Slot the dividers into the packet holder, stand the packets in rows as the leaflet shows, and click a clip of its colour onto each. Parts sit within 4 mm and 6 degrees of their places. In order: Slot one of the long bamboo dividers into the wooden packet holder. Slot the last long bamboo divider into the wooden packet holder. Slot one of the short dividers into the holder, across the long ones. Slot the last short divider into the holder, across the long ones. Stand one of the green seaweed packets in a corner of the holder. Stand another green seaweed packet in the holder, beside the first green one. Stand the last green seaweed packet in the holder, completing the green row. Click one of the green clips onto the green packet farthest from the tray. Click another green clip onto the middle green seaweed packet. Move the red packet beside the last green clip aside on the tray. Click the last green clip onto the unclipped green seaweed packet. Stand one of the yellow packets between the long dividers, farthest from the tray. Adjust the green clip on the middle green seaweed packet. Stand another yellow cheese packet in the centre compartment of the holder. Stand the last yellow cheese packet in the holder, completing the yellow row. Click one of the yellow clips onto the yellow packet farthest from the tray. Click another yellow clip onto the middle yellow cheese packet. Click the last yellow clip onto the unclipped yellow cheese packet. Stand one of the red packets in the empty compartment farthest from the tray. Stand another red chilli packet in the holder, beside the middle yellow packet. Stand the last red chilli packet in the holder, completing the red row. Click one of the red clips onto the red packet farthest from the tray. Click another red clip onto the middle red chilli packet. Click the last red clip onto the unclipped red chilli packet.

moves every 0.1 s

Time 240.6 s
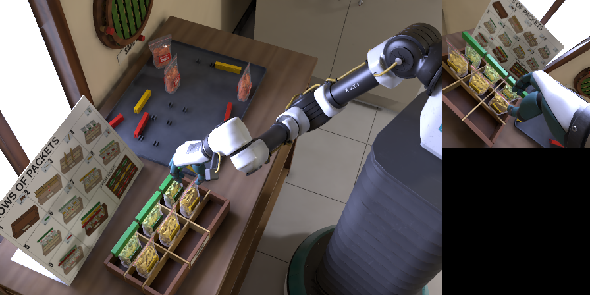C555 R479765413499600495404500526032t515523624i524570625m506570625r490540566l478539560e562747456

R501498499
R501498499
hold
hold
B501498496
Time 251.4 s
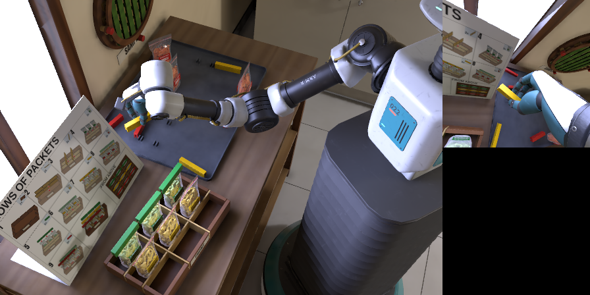C555 R445753454507599489430513571008t517537625i523561624m504559622r490540566l478539560e526745454

R506517474499507499500
R503522489
R502516498
hold
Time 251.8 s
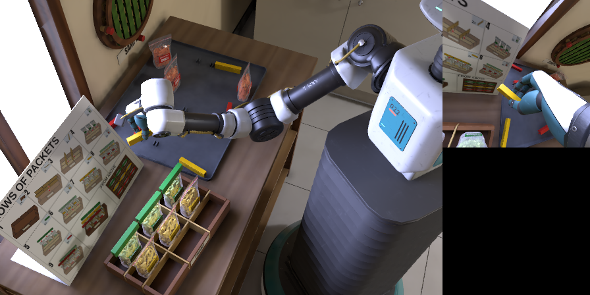C555 R446761448508599488435514575008t517537625i523561624m504559622r490540566l478539560e528748448

hold
hold
hold
hold
R500499500
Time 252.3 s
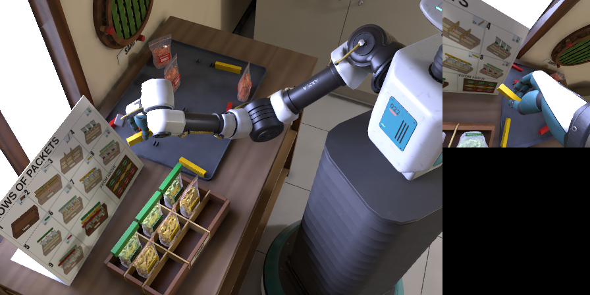C555 R446761447508599488435514575008t517537625i523561624m504559622r490540566l478539560e529748448

hold
hold
hold
B500500501
B500500508
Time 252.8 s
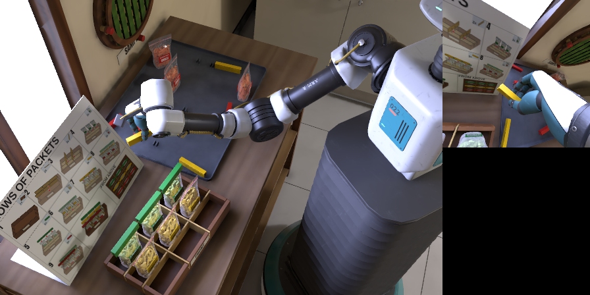C555 R446761447508599488435514575008t517537625i523561624m504559622r490540566l478539560e528747448

B500500521
B500500537
B499500552
B499500564
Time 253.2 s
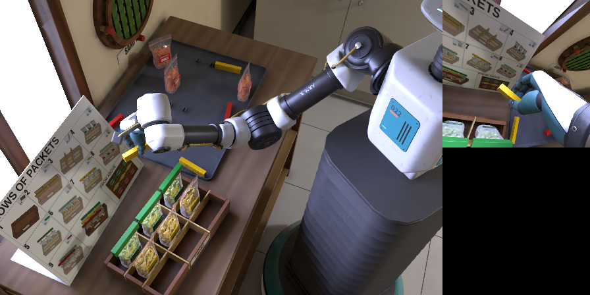C555 R444761431509599489428514568008t517537625i523561624m504559622r490540566l478539560e526747440

B499500570
B500500575
B500500574
B499500571
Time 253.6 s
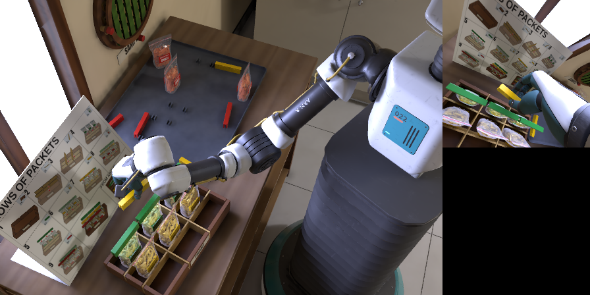C555 R445761396511599491415514552008t517537625i523561624m504559622r490540566l478539560e524747421

B499500562
R502497501500500500500 B500500552
B500500538
B500500522
